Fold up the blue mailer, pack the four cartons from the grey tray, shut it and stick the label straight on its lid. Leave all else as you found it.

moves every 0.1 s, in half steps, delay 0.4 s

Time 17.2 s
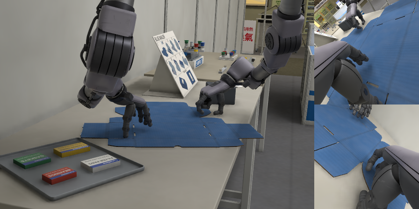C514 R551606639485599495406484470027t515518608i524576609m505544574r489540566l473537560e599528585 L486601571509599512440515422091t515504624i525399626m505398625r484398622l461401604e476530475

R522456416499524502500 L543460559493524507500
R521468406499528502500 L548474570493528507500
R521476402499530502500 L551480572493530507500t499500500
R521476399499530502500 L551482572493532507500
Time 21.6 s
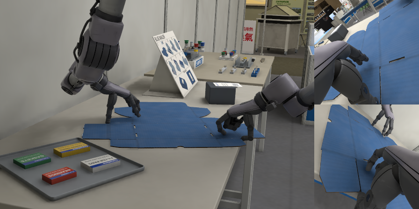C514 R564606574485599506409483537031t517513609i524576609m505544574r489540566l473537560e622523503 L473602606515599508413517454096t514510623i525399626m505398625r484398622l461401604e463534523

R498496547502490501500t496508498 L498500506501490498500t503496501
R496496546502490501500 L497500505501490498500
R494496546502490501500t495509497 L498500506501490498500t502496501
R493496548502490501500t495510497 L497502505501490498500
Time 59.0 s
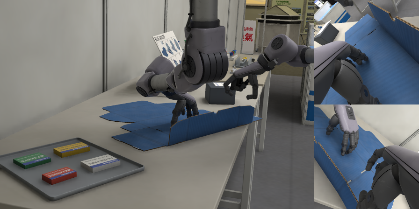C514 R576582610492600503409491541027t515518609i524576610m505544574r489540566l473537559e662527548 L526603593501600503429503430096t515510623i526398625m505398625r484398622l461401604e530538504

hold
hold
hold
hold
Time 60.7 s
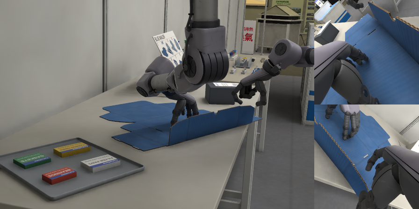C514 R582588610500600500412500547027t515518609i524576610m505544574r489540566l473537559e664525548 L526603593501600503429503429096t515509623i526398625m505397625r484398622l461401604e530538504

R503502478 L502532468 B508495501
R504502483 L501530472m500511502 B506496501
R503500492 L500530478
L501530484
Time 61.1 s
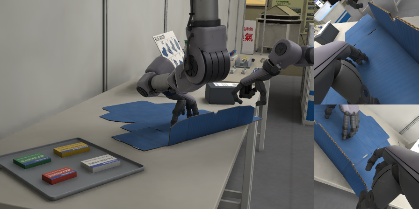C514 R582588610500600501412500547027t515518609i524576610m505544574r489540566l473537559e665523549 L526603593501600503429503430096t515510623i526398625m505397625r484398622l461401604e531538505

hold
hold
L501530484
Lm500510503
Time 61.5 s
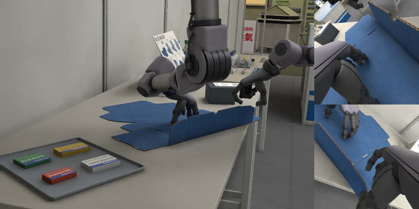C514 R583588610500600501412500547027t515518609i524576610m505544574r489540566l473537559e665523550 L526603594501600503429503430096t515510623i526398625m505398625r484398622l461401604e532538505

Lt498494501
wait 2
R500528507500502500500t501504500i500498500 L502500497500500500500
R499552516498504499500t501507500i500495500
R498538511
R498512506500502500500i499495500 Lt501500500m500500499
Ri500495500 Lt502501500m500499499
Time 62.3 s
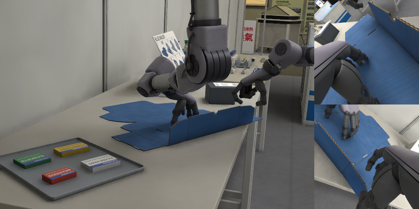C514 R583588610500600501412500547027t515518609i524576610m505544574r489540566l473537559e665523550 L526603593501600503429503429096t515510623i526398625m505397625r484398622l461401604e532538505

Ri500495500 Lt502499501m500497499
Ri500495500 L498504499t503499500m500496499
Rt500502500i500495500 Lm500495499
Ri500495500 Lm500495499
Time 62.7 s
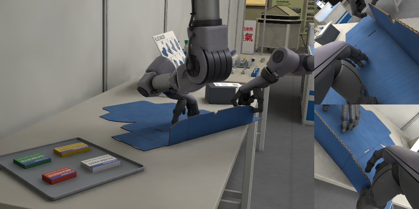C514 R582595612500600500413500549018t516524609i523571610m505544574r489540566l473537559e661526551 L526602593502600504429504429089t513505624i526398625m505405627r484398622l461401604e532538504

Rt500503500i500495500 Lt502500500
Rt499504499i499495499 Lt503500501
Ri499495499
Rt500504500i500495500
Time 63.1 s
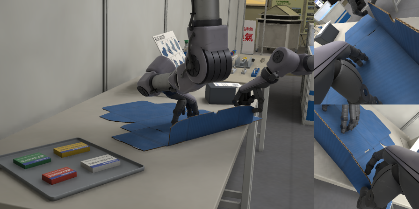C514 R582595612500600500413500549014t516525609i523565610m505544574r489540566l473537559e661525550 L526603593501600503429502430091t514505624i526398625m505401626r484398622l461401604e532538505

Rt500504500i499496500
R501500498t500504500i499496500
R500500500500496500500t500504500i499495500
R490500508500482500500t500505500
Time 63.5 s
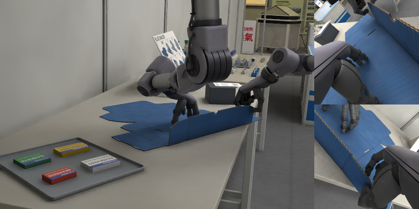C514 R582595612500600500413500549008t516528609i522559609m505544574r489540566l473537559e661525550 L526603593501600503429502430092t515505624i526398625m505398625r484398622l461401604e532538505

R480500516500468500500t500502500i499496500
R474498519500460500500t501508495i499493495m500500499r500500499l500500499
R470500516500458500500t503517490i499486488m500500497r500500497l500500498 Lt502499500
R466500511500456500500t504523485i499481482l500500497
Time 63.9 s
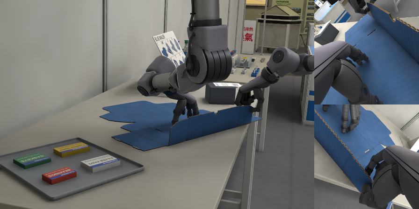C514 R582595612500600500412500548001t515533609i521553609m505544574r489540566l473537559e661525551 L526603593500600503429502430092t515505624i526398625m505398625r484398622l461401604e532538505

R464498508500452500500t504522487i499482484m500500497r500500497
R465498503500450500500t504522487i498480484m500500497r500500497l500500498
R465500499498452499500t504521488m500500497l500500498
R465500491498452499500t505520489m500500497r500500497l500500498 Lt499500500
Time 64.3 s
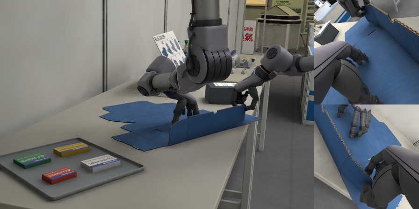C514 R577595616500600500403500522000t515535608i521551609m505544573r489540565l473537558e655530557 L526603593500600503429502430093t516505624i526398625m505398625r484398622l461401604e532538505

R466498487498452499500t505520488m500500497r500501497l500500498
R466498483498452499500 Lt499500500
R468500479500454500500m500500497r500501497l500501498 Lt499500500
R472500477500458500500 Lt499499500
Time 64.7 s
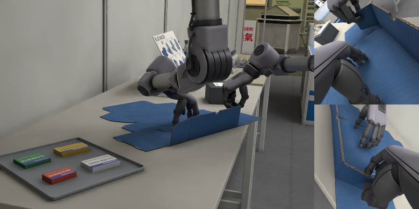C514 R569595617500600500401500486000t514538607i521551609m505544569r489540561l473537556e644535564 L526603593500600502429502429092t517504624i526398625m505398625r484398622l461401604e532538505

R479500477498464499500 Lt499499500
R487500487498478499500i499480483m500501498r500501499l500501499 Lt499498500
hold
hold
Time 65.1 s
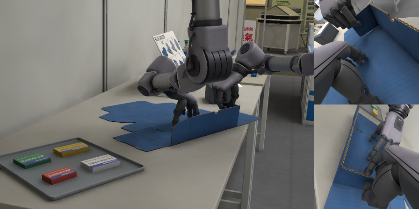C514 R562594614500600500410500456000t514538607i521550609m505544566r488541558l473537554e631537568 L526603593500600502429502429093t517505624i526398625m505398625r484398622l461401604e532538505

Rl500501499
hold
hold
R499498497500498500500t503511495i499489492
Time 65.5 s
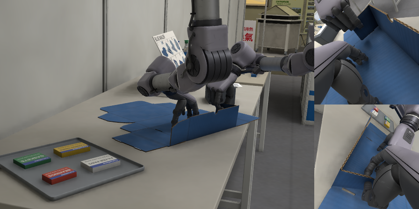C514 R558594610500600500422500437000t513538608i521550609m505545564r488542556l473539552e626538569 L526603593500600502429502429094t515507624i526398625m505398625r484398622l461401604e532538505

R497496493501496498500t501500500i500499500l500499501
R488496485t500499500i500501500
R479498477500498500500
R478500469t500499500i500502500
R479502460t500499499i500502500 Lt501498501
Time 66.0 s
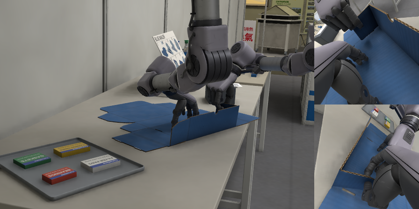C514 R558594610500600499423500437000t513538608i521550609m505545563r488542556l472540551e625538569 L526603593501600502429502429094t515507624i526398625m505398625r484398622l461401604e532538505

R483502453t500495499i500505500m500500501
R490502450t501491500i501510500m500499505r500498505l500499503
R498502448t502487501i501513500m500498507r500497506l500499505 Lt501498500
R506504451t503485501i501513500m500498508r500498507
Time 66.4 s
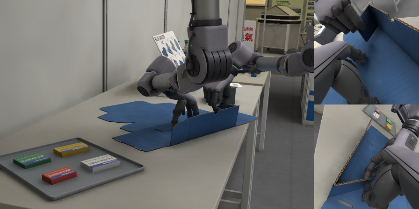C514 R554594604500600500424500435000t513535608i521551610m505545563r488542556l473539552e622538565 L526603593501600502429502429094t515506624i526398625m505398625r484398622l461401604e532538505

R507504464t503484499i501512500m500500506r500500505l500500504
R506502476t503483499i501511500r500500504l500500503
R505500489t502487500i501508500m500501502
R502500497
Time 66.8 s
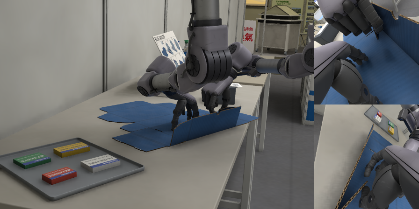C514 R553594593500600500424500435013t514525608i522563610m505543568r489540561l473538555e620538555 L526603593500600502429502429094t515506624i526398625m505398625r484398622l461401604e532538505

Rt500496499m500500501
Rt500499499
Rt500501499
Rt499503499
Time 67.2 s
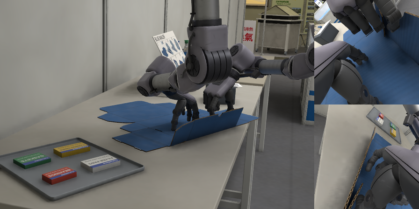C514 R554594589500600500424500435037t517508610i523575610m505544573r489540566l473538559e621537549 L526603593500600502429502430094t515506624i526398625m505398625r484398622l461401604e532538505

Rt499504499
Rt499504499
Rt500504499
Rt500504499
hold
R503494499t500502500
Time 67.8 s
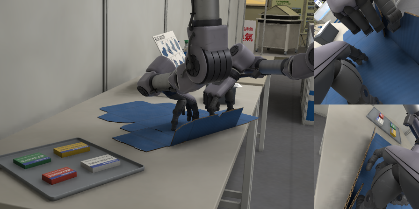C514 R554595589501600500424500435035t516510610i524576610m505544574r489540566l473538559e621537549 L526603593500600503429502430094t515506624i526398625m505398625r484398622l461401604e532538505

R508458495
R520428492t500501501
R551452481500496500500
R577496474500494500500
R560538482t500501499
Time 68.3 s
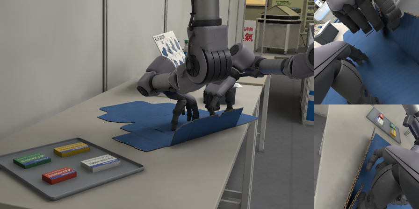C514 R554593589501600500424500435030t515514609i524576610m505544574r489540566l473538559e621537549 L526603593500600502429502430094t515506624i526398625m505398625r484398622l461401604e532538505

R523558501500498500500
R484544525t500502499
R469510540
R478472538
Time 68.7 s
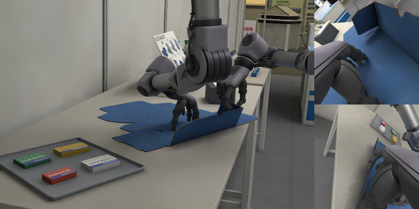C514 R566586585500600500426500433030t515515610i524576610m505544574r489540566l473538559e631535545 L526603593501600502429502430094t515506624i526398625m505398625r484398622l461401604e532538505

R491446535498500499500
R490448556495502504500
R478470584492502509500
R469486599490504512500
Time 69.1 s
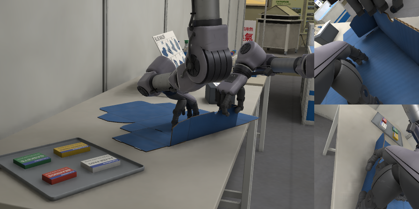C514 R563592589499600500426499433028t516517608i524576610m505544574r489540566l473538559e631536550 L526603593500600502429502430093t515506624i526398625m505398625r484398622l461401604e532538505

R466494602488504514500
R468498603488504514500
R469502602490504512500
R474522595497510505500
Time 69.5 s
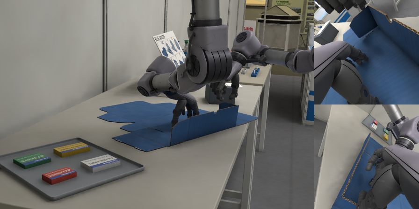C514 R559583604495600495426493434028t516517608i524576610m505544574r489540566l473538559e629538563 L526603593500600502429502430093t515506624i526398625m505398625r484398622l461401604e532538505

R477542590503518495500
R482554586507522490500
R482556586508522491500
R482558586508522491500
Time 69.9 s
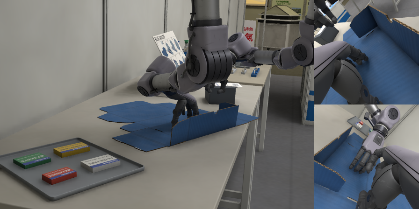C514 R551583626485598487424480438028t516517608i524576610m505544574r489540566l473538559e622536586 L526603593500600503429502429093t516506624i526398625m505398625r484398622l461401604e532538505

R483554580508520491500
R490534551507512493500
hold
hold
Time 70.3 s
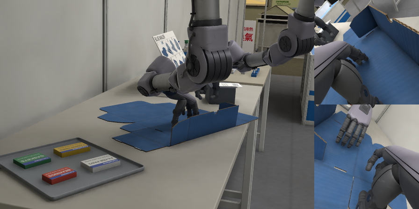C514 R547594645489599492415486450028t516517608i524576610m505544574r489540566l473538559e614531600 L526603593500600503429502429093t515506624i526398625m505398625r484398622l461401604e532538505

hold
R500500500502500501500
hold
R497512501500504500500 L500502500
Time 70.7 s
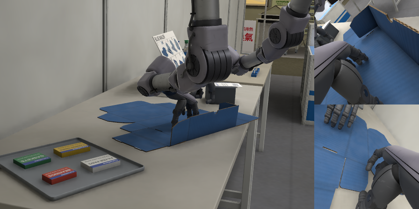C514 R545600655493600495411491456028t516517608i524576610m505544574r489540566l473538559e608526610 L526603593500600503429502429093t516506624i526398625m505398625r484398622l461401604e532538505

R489532502500510500500 L501502503
R487538501500510500500 L499502504
R494530501
R493516496
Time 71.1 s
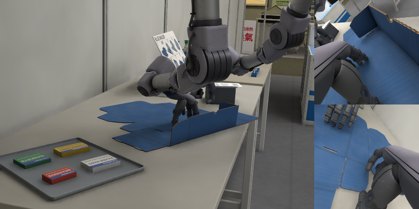C514 R545600655492600496411491456028t516517608i524576610m505544574r489540566l473538559e608526609 L526603593500600502429502429093t515506624i526398625m505398625r484398622l461401604e532538505

R484508485 L502502504
R483502479497500508500t499500501 L502502501t499498500
R492494483492500519500
R499488490487500527500 L501502498t498498500
